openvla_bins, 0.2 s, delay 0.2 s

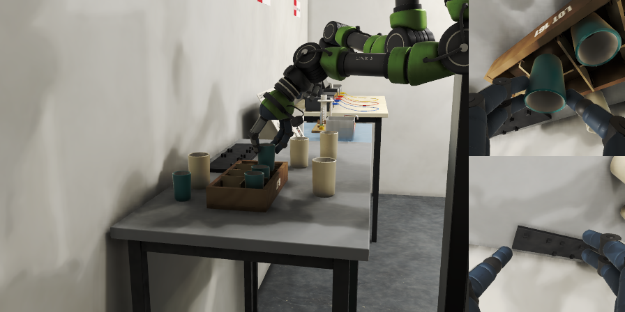R 244 -212 1717, -38 92 7, 22 16 -96, 77, tips 0 -48 146, 12 47 147, -12 46 147. L 81 -23 1235, -19 83 52, -84 13 -53, 37, tips 0 27 145, 12 -27 147, -12 -27 146. Base. Camera 355, -2 -98 -21

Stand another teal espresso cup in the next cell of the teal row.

128 128 128 128 128 128 157 128 128 128 128 128 128 128 128 128 128 138 130 128 128 128 45 128 128 128 128 128 128 128 128 128 128 128 128
